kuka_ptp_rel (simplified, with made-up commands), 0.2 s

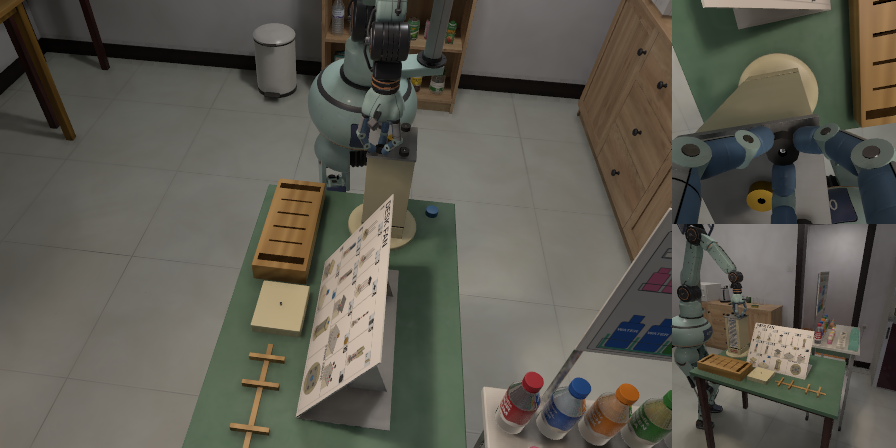R joints 12 8 126 2 40 136, 363 -75 314, 3 0 -100, -87 -50 -2, 18, tips 0 -17 146, 14 8 146, -16 9 146. Torso joints 315. Base. Camera 1279 -391 1041, -68 16 -72, 21 98 3

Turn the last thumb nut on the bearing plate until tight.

PTP_REL {A1 -0.07, A2 0.08, A3 -0.09, A4 -0.28, A5 0.10, A6 22.78}
GRIP(3.1)
